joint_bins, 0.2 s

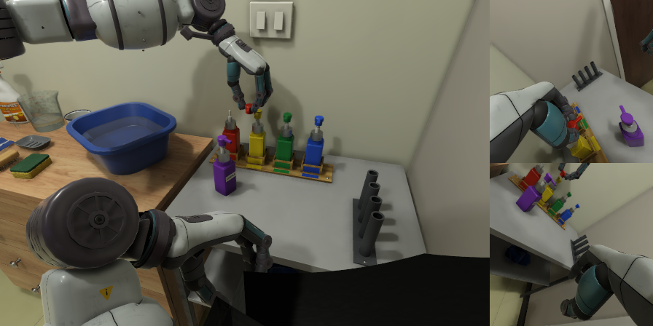R joints 17 -4 -52 138 -67 -115 19, 377 -19 910, 0 -39 -92, 95 -29 12, 50, tips 22 23 154, 30 93 155, 6 93 154. L joints 106 43 -84 80 115 -66 -56, 796 160 1019, 1 -1 -100, -7 100 -1, 14, tips 22 -40 153, 30 -77 155, 6 -73 154. Torso joints 478. Base. Camera 163 -145 1306, 74 37 -57, 44 -90 -2

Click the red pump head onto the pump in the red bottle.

128 128 128 128 128 128 128 107 128 128 128 128 128 128 128 128 128 127 124 132 101 139 103 86 0 128 128 128 128 128 128 128 128 128 127 128 128 128
